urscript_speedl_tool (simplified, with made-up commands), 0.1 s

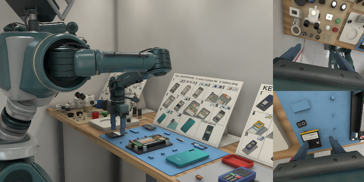R -81 376 1179, 0 100 -1, 59 -1 -81, 68. L -357 120 1551, 0 100 0, 60 0 -80, 110. Base. Camera 415, 0 17 99, 100 -1 0

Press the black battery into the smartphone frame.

right: speedl(in_tool([-0.003, -0.073, 0.019, 0.00, 0.00, 0.00]), a=5)
right: rq_move(90)
left: speedl(in_tool([0.000, 0.000, 0.000, 0.00, 0.00, 0.00]), a=5)
left: rq_move(0)
set_base([0.000, 0.000, 0.00])
